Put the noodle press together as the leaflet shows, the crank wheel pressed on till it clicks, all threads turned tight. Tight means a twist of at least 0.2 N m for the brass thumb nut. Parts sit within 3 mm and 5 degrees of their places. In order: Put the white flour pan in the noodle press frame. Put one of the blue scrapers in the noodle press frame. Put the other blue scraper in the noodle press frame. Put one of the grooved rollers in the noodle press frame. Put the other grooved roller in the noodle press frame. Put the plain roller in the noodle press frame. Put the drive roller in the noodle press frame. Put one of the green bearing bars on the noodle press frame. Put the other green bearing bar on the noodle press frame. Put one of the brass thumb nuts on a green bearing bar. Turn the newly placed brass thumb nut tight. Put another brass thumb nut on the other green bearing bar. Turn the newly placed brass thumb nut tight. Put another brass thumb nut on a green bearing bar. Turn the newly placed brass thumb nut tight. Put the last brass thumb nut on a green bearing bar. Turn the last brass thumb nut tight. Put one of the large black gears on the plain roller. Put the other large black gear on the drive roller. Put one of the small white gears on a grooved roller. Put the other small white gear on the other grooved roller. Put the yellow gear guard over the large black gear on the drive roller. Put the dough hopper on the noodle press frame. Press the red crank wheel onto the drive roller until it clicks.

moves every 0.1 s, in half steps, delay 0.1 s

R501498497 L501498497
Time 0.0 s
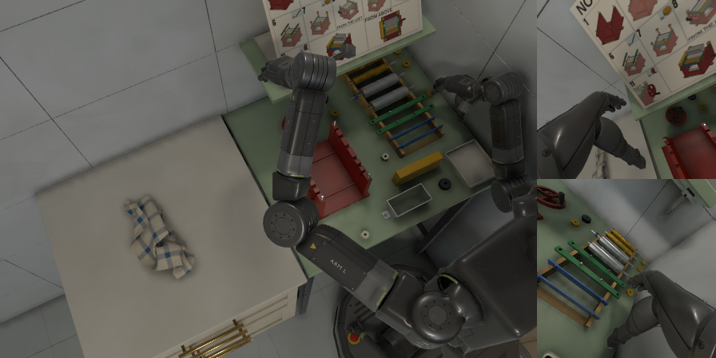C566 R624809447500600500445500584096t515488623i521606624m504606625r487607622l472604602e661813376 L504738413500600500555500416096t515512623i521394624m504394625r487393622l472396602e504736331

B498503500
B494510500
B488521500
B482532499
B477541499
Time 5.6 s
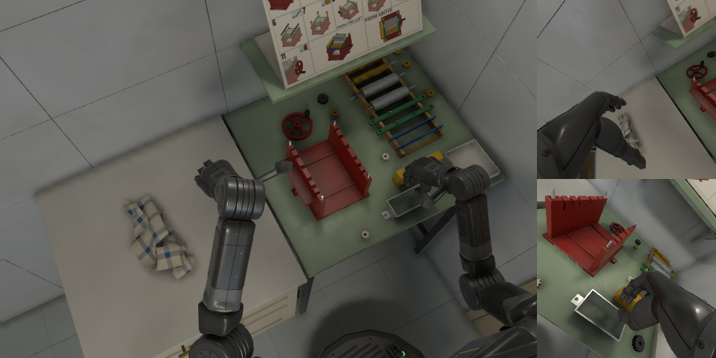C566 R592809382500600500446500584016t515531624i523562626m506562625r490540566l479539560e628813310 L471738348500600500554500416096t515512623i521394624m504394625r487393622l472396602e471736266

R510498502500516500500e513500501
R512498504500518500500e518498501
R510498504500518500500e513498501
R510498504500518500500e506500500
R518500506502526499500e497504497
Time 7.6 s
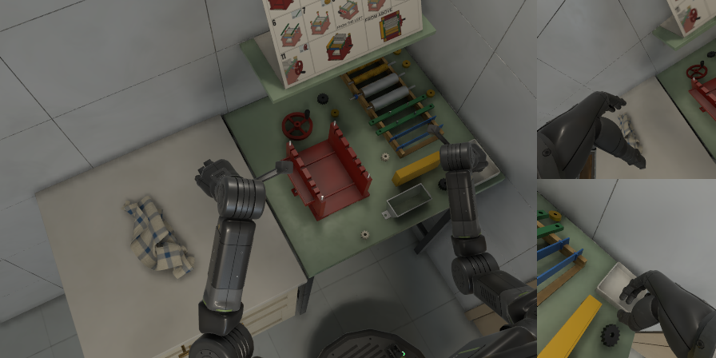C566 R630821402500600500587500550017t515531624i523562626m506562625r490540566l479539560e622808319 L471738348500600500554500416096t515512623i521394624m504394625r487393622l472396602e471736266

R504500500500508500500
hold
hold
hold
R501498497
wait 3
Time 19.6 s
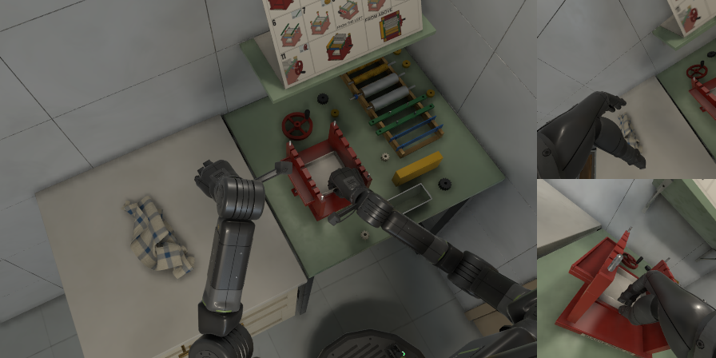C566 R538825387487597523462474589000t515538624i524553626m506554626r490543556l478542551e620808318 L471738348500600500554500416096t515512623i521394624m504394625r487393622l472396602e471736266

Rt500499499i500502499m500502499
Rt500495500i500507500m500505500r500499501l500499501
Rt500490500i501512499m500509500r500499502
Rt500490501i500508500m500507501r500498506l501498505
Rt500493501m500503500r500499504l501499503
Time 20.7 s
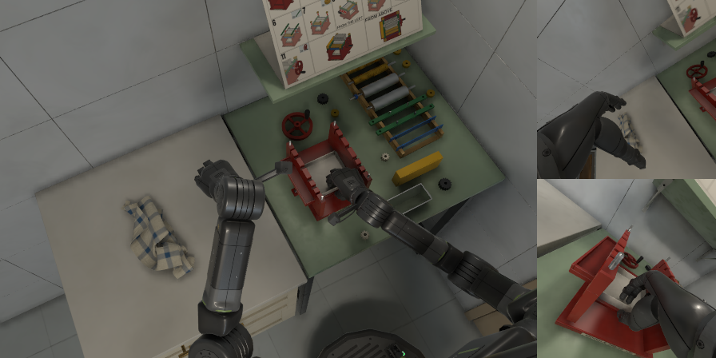C566 R538826387487597522462474589017t515531624i524563625m506563625r490540566l478539560e621808318 L471738348500600500554500416096t515512623i521394624m504394625r487393622l472396602e471736266

R501490497
R501474497
R502454499t500502500i500499500m500499500
R503438501499500498500t501509498i499496499m500496499r500500498l501501499
R512420508498500496500t501503499i500498499m500499499r499500500l501500500
R529400518498498494500t500498500i500501500m500500501r500500501
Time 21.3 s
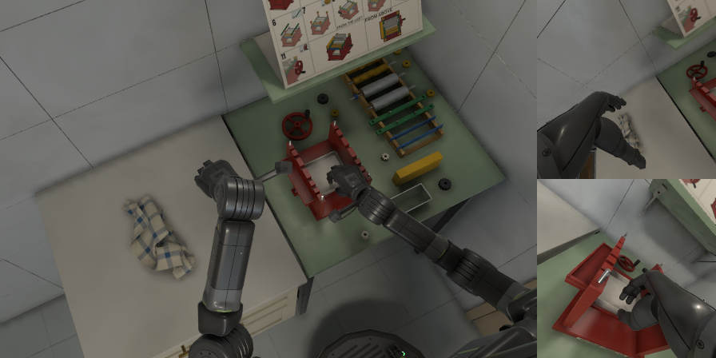C566 R539817388488597522462475589010t515535623i523560625m506561625r490540565l479539559e618806322 L471738348500600500554500416096t515512623i521394624m504394625r487393622l472396602e471736266

R553398532495498493500r500500501
R572414543493498494500i500501501m500501501
R588436554491498495500t500499501
R602450562491496495500
R610464567490496496500
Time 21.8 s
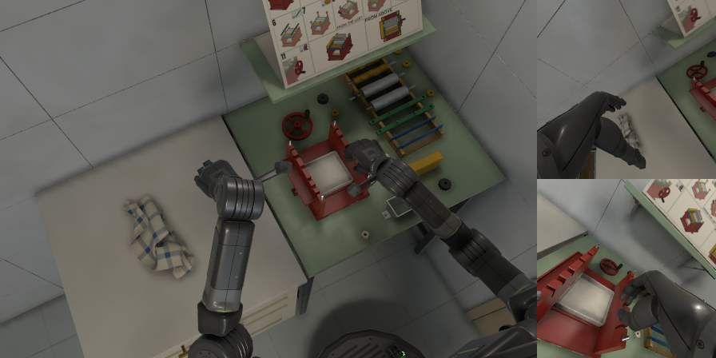C566 R552798396492598518460480589015t515532624i524562626m506562626r490540566l479539560e622798331 L471738348500600500554500416096t515512623i521394624m504394625r487393622l472396602e471736266

R616478571490496496500e566464533
R617494572490496496500e567466526
R617510572491496495500
R611530568491496495500
R610548567491498495500
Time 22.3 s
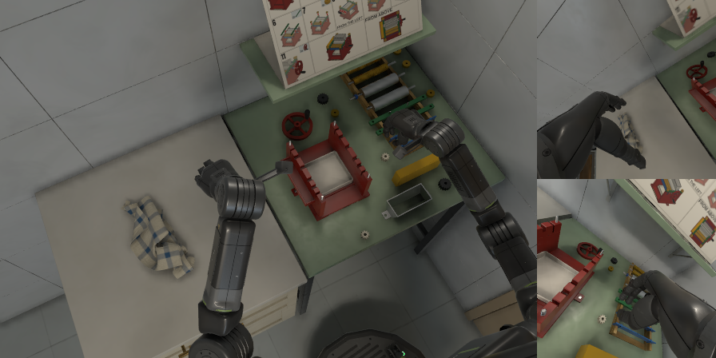C566 R580794413495599509456490589015t515532625i524562626m506562626r490540566l479539560e637790339 L471738348500600500554500416096t515512623i521394624m504394625r487393622l472396602e471736266

R599564560491498495500
R590578554491498495500
R569582541494498496500
R543572525497498497500
R520548511
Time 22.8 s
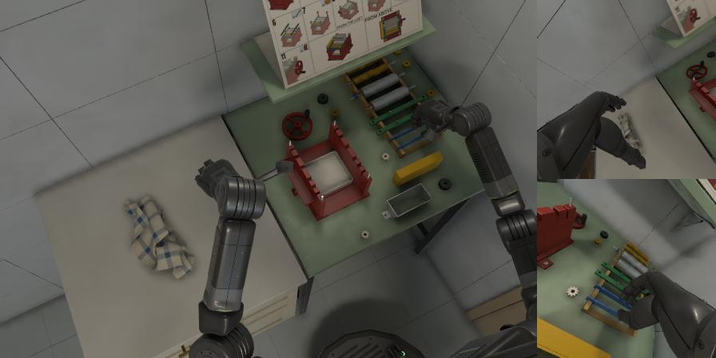C566 R603811428499600501454499589015t515532625i523562626m506562626r490540566l479539560e646787339 L471738348500600500554500416096t515512623i521394624m504394625r487393622l472396602e471736266

R505520502
R501504497
hold
hold
hold
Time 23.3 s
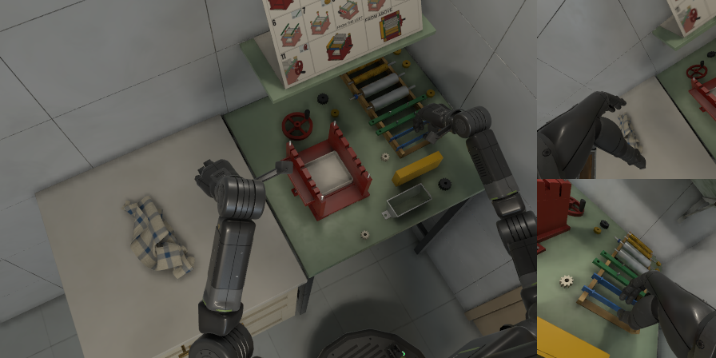C566 R606818430500600501453499588015t515532625i523562626m506562626r490540566l479539560e647788338 L471738348500600500554500416096t515512623i521394624m504394625r487393622l472396602e471736266

hold
hold
R496494495
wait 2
R498498496499500498500
hold
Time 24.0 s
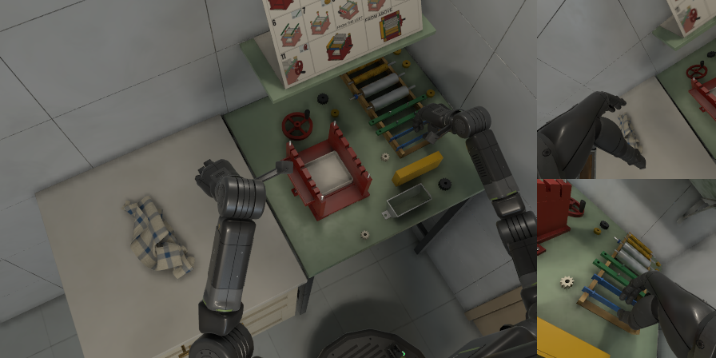C566 R606817429500600501453499588015t515532625i523562626m506562626r490540566l479539560e647788338 L471738348500600500554500416096t515512623i521394624m504394625r487393622l472396602e471736266

R499496498
R501500497
R500510496503500501500
R500518494
R498520496
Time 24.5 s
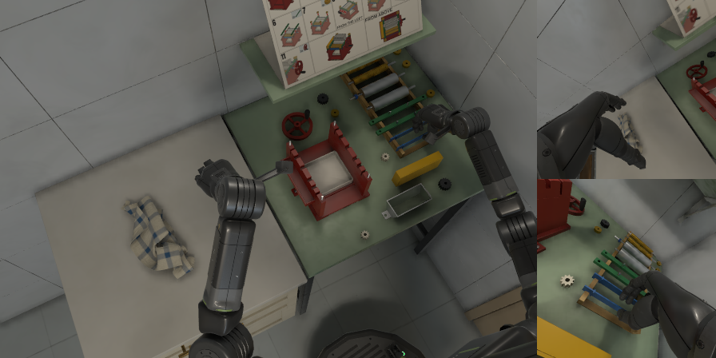C566 R606819429500600501453499588015t515532625i523562626m506562626r490540566l479539560e647788338 L471738348500600500554500416096t515512623i521394624m504394625r487393622l472396602e471736266

R499520498
R499520498
R498514496
R500506496
hold
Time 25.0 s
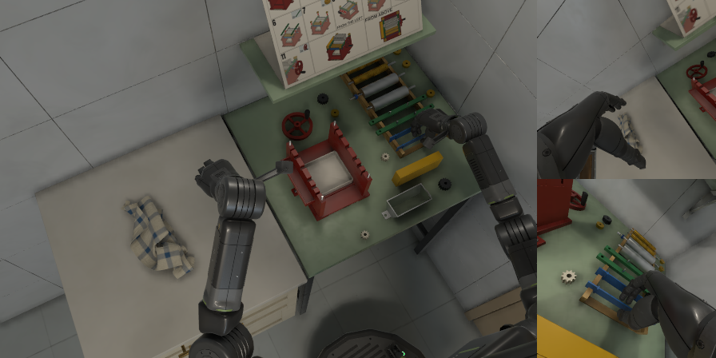C566 R606824429500600501453499588015t515532625i523562626m506562626r490540566l479539560e646790337 L471738348500600500554500416096t515512623i521394624m504394625r487393622l472396602e471736266

hold
Rt500503500i500497500m500497500
R499496498t500506500i500494500m500494500
Ri500494500
Rt500505500i500494500m500494500
Rt500505500i500494500m500494500
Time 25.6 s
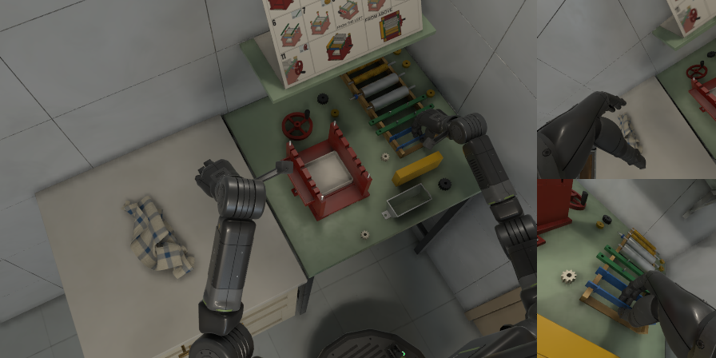C566 R606824429500600501453499588004t515537625i524556626m506557626r490540566l479539560e646790337 L471738348500600500554500416096t515512623i521394624m504394625r487393622l472396602e471736266

Rt500505500m500495500
Rt501509496i499495497m500496497
Rt503528486i496486493m499488492r500500498l500500498
Rt506543473i494479488m498480486r500500497l500500497
Rt508545469i494476486m497478485r500500497l501500497
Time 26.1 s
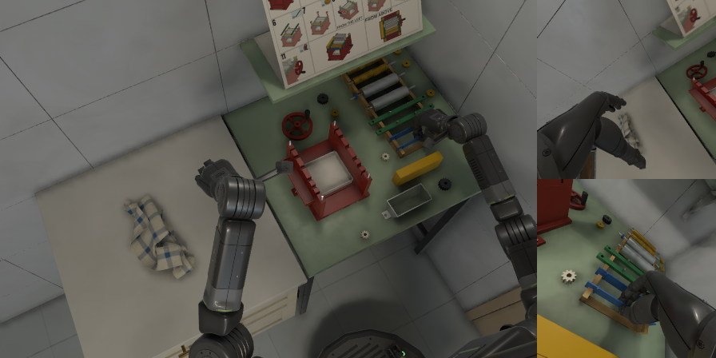C566 R606824429500600501453499588000t515541624i523553625m507553625r490540565l479539559e646790337 L471738348500600500554500416096t515512623i521394624m504394625r487393622l472396602e471736266

Rt508544470r500500497l501501497
R498488496r500500497
R498480496r500500497l500500498
R501476497t507543471m497477485r500500497l500500498
R501478497
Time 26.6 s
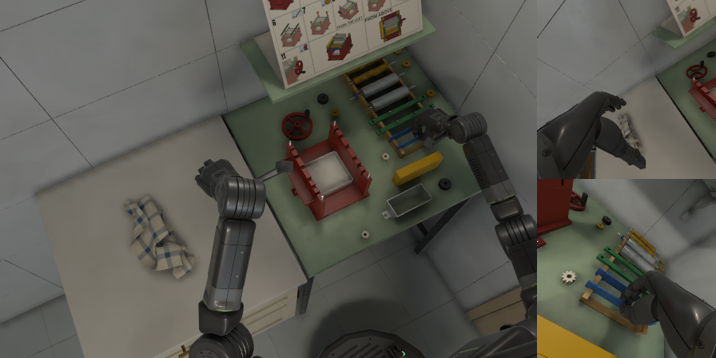C566 R605823429500600501453499588000t515542623i524553625m507553625r490540561l479540555e647790337 L471738348500600500554500416096t515512623i521394624m504394625r487393622l472396602e471736266

R499484498i494475487r500501497l500501498
hold
hold
Ri494475486r499501499l500501499
hold
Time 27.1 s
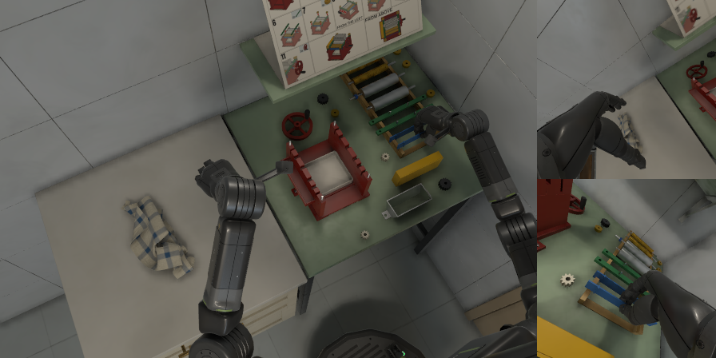C566 R606820429500600501453499588000t515542623i523553626m507553625r490541557l479540552e647789338 L471738348500600500554500416096t515512623i521394624m504394625r487393622l472396602e471736266

hold
R491470489r500502499l500501499
R476444478501500502500
R451420460502500504500
R429416443502500504500
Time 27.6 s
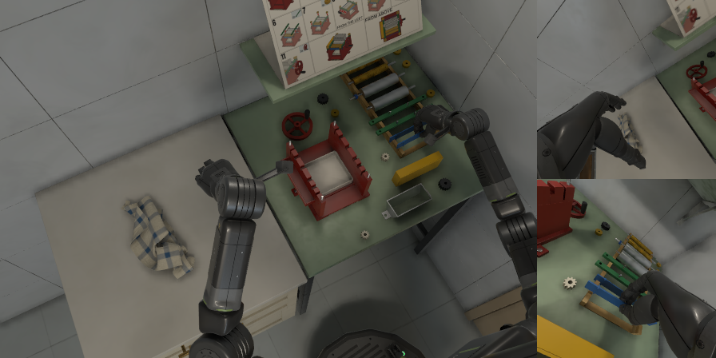C566 R604815428499600502453498588000t515542623i524552626m507553625r490543556l478542551e647789338 L471738348500600500554500416096t515512623i521394624m504394625r487393622l472396602e471736266

R409420432502500504500
R399430425
R398450423501500502500
R402466426501500502500
R407482428501500502500
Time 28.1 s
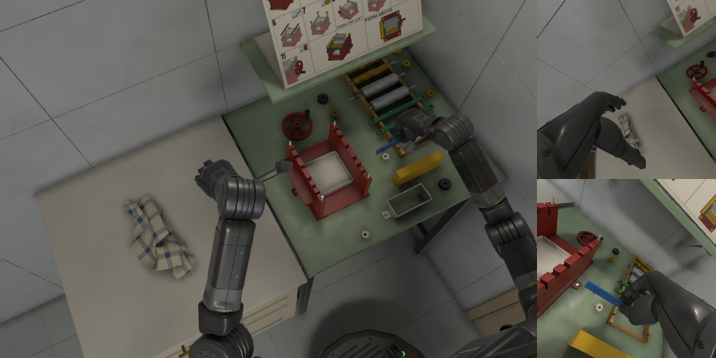C566 R582798412497600503454496588000t515542623i524552626m507553625r490543556l478542551e639790338 L471738348500600500554500416096t515512623i521394624m504394625r487393622l472396602e471736266

R409486432502502504500
R405490429
R399488425503500501500
R395492420503500501500
R396496422503500503500
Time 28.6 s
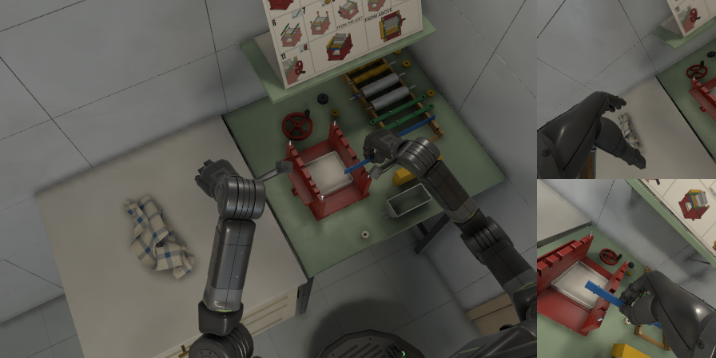C566 R558795395495600505454494589000t515542623i524552626m507553625r490543556l478542551e625794336 L471738348500600500554500416096t515512623i521394624m504394625r487393622l472396602e471736266

R417510437503500503500
R448522459503500503500
R478522479
R494510492
hold
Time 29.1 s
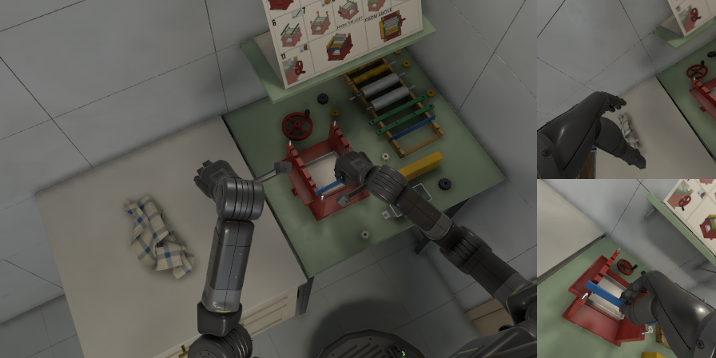C566 R541798382494600507455491589000t515542623i524552626m507553625r490543556l478542551e615797331 L471738348500600500554500416096t515512623i521394624m504394625r487393622l472396602e471736266

hold
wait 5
R502498499
hold
R504500500
hold
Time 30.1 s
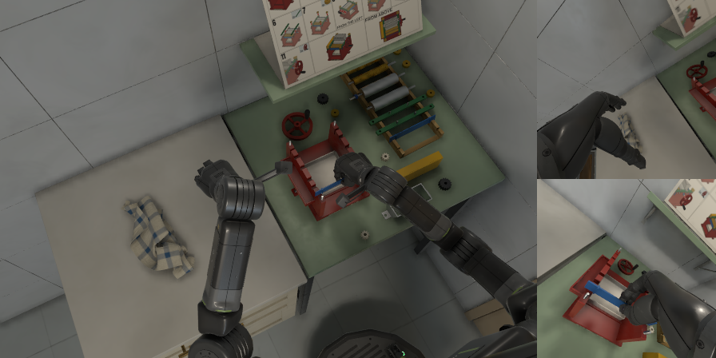C566 R541799382493600507455491589000t515542623i524552626m507553625r490543556l478542551e615797331 L471738348500600500554500416096t515512623i521394624m504394625r487393622l472396602e471736266

R502498499
hold
hold
R499498498502504499500
R498496501504506498500
hold
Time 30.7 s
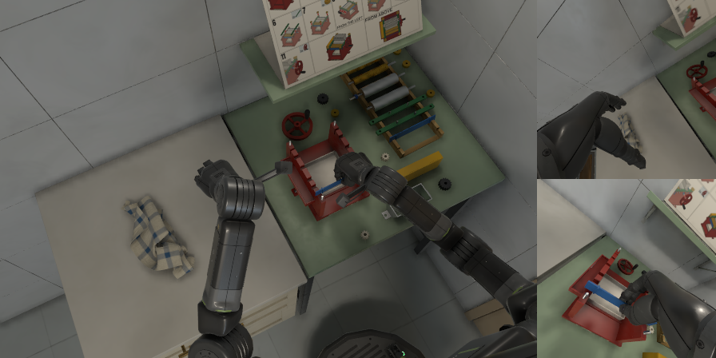C566 R541799382493599508455490589000t515542623i524552626m507553625r490543556l478542551e615797331 L471738348500600500554500416096t515512623i521394624m504394625r487393622l472396602e471736266

hold
hold
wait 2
R502498499501500502500t508543471i493475485
R502500499
R504506498501498502500
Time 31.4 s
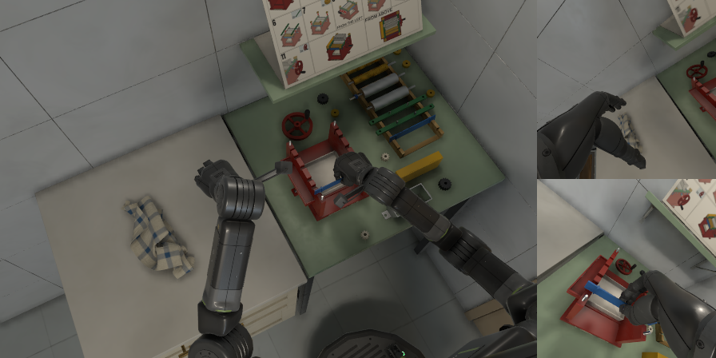C566 R540799383493599509457489590000t515541623i524552625m507553625r490543556l478542551e614798331 L471738348500600500554500416096t515512623i521394624m504394625r487393622l472396602e471736266

R504512498
R502516499
R502522499
R502528499
R502536499
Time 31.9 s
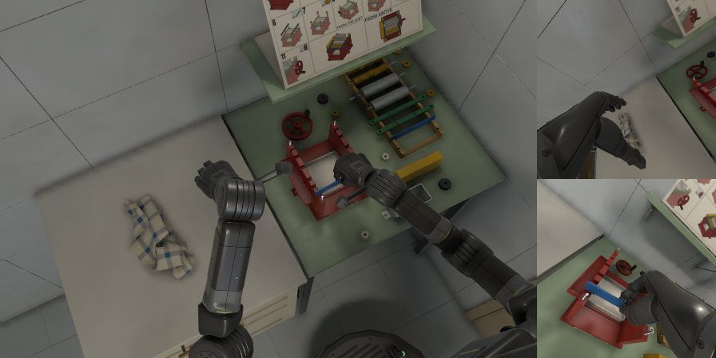C566 R541800383492599510456487589000t515542623i524552625m507553625r490543556l478542551e615798330 L471737347500600500554500416096t515512623i521394624m504394625r487393622l472396602e471736266

R502542499t508543470i493476487
R502548499
hold
R502548499
hold
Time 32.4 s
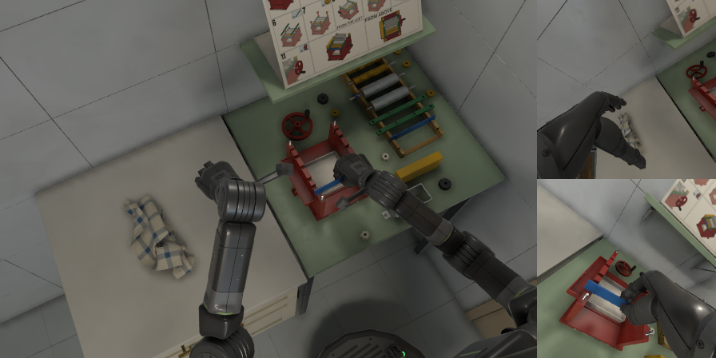C566 R540800383491599512457485589000t515544622i524554626m507555625r490543556l478542551e616799329 L471737347500600500554500416096t515512623i521394624m504394625r487393622l472396602e471736266

Rt507540473
hold
Rt507542472i493476487m497478486
hold
Rt507543470i493476487
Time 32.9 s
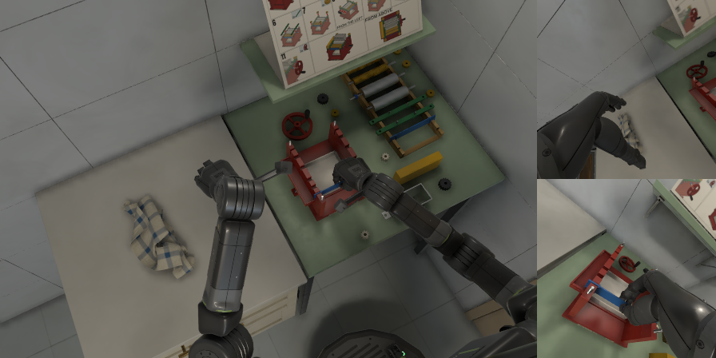C566 R541806382493599509456488589000t515542623i525553626m507553625r490543556l478542551e617801328 L471738348500600500554500416096t515512623i521394624m504394625r487393622l472396602e471736266

hold
Rt503524489i496487495m498488494
Rt500499500i501500500m500499500
Ri500501500m500501500
Rt500499500i500502500m501501500
Rt500499499m500502499
Rt500498499i500503499m500503499
Rt500493500i499507499m500507499r500498504l500498503
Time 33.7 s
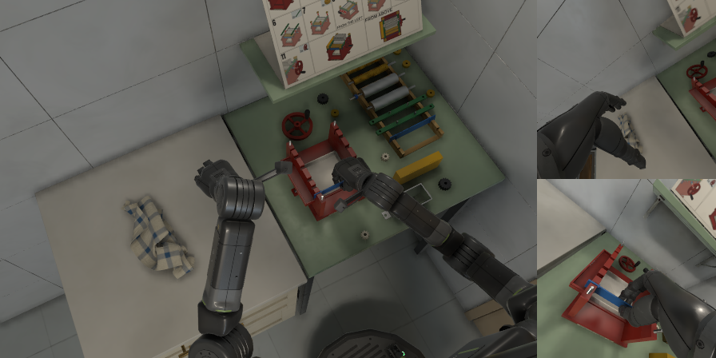C566 R541806383493599509456489589002t515539623i525556626m507556626r490543556l478542551e617801328 L471738348500600500554500416096t515512623i521394624m504394625r487393622l472396602e471736266

Rt500492501m500506500r500499503l500499503
Rt500495501i499504500r500498507l501498506
Rt500498501r500500504l501499503
Rm499500500r500500504l500500503
Rr500500502l500500502
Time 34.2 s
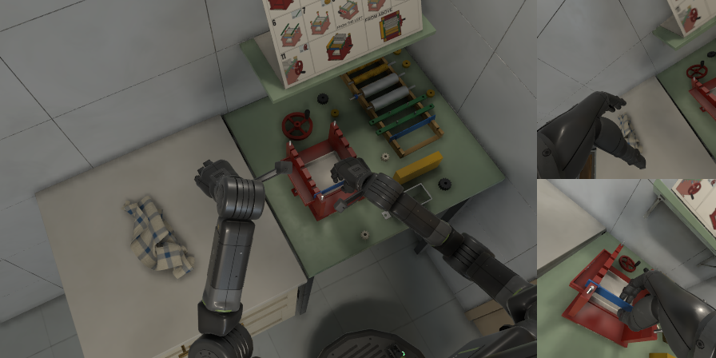C566 R541806383493599509456489589016t515532624i524562625m507562625r490541563l478540556e617801328 L471738348500600500554500416096t515512623i521394624m504394625r487393622l472396602e471736266

Rr500500502
hold
Rr500499501l501500501
R502494499r500499501
R502472499r500499501
R509448505l500499501
R537448532497500499500
